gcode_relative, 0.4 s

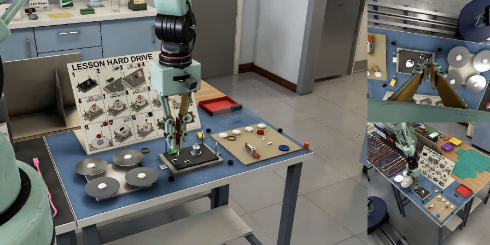R 681 173 90, -1 0 -100, -92 40 1, 11. Base. Camera -110 -517 665, 69 57 -44, 64 -77 0

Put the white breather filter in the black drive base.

G91 G1 X0.1 Y0.6 Z-29.3 A0.0 B0.0 C0.0 S0.0
